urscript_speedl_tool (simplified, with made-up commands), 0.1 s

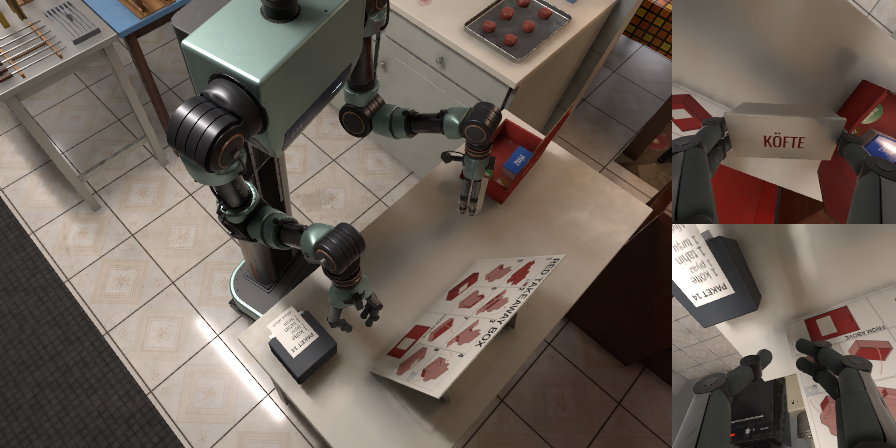R 58 993 325, 17 95 -26, 89 -4 45, 25, tips 0 -22 146, 12 21 147, -12 21 147. L 362 1035 680, 15 98 -12, 35 6 94, 102, tips 0 61 146, 12 -57 147, -12 -58 147. Base. Camera 2024, 1 87 49, 100 -1 0

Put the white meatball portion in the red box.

right: speedl(in_tool([0.000, 0.000, 0.000, 0.00, 0.00, 0.00]), a=5)
right: rq_move(204)
right: set_thumb([0.000, 0.000, 0.000])
right: set_index([0.000, 0.000, 0.000])
right: set_middle([0.000, 0.000, 0.000])
left: speedl(in_tool([-0.035, 0.192, 0.011, 0.02, 0.00, 0.25]), a=5)
left: rq_move(80)
left: set_thumb([0.000, 0.000, 0.000])
left: set_index([0.000, 0.000, 0.000])
left: set_middle([0.000, 0.000, 0.000])
set_base([0.000, 0.000, 0.00])
